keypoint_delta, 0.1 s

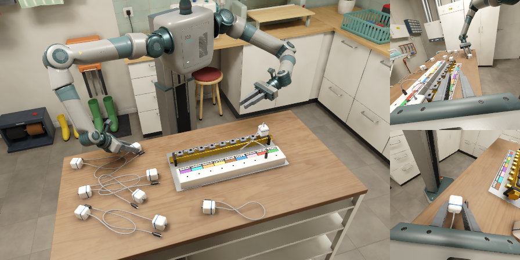R -353 922 1049, 51 71 49, 70 0 -72, 39. L 204 779 1183, -84 24 -49, -51 0 86, 26. Base. Camera 949, -3 62 79, 100 5 0

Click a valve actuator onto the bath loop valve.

R501487500506501493493501507 B500500500
